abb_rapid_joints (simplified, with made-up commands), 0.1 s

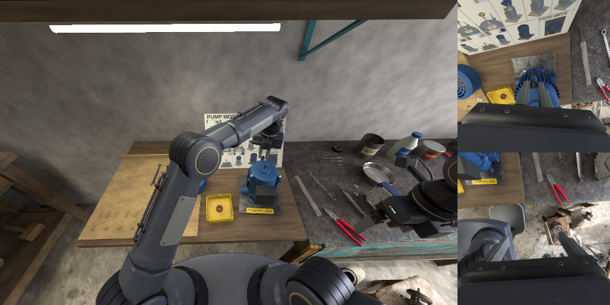R joints -28 -40 -24 115 -36 104 2, 173 -381 1172, 0 0 -100, 0 -100 0, 104. L joints -41 65 5 43 -19 87 30, 504 -166 1076, 0 0 -100, -29 -96 0, 16. Torso joints 561. Base. Camera 52 -5 1576, 69 -2 -73, -3 -100 0
T_ROB_R: MoveAbsJ [-28.2,-40.0,-23.5,114.6,-36.0,103.8,1.5], v10, fine, tool0;
T_ROB_R: g_MoveTo 104.0;
T_ROB_L: MoveAbsJ [-40.7,64.7,5.4,43.0,-19.2,87.1,30.1], v10, fine, tool0;
T_ROB_L: g_MoveTo 16.0;
Set_torso [561.5];
Set_base [0.0,0.0,0.0];

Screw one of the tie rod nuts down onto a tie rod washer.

T_ROB_L: MoveAbsJ [-42.4,64.7,0.5,42.8,-14.9,86.7,56.4], v200, fine, tool0;
Set_base [-0.1,-0.1,0.0];
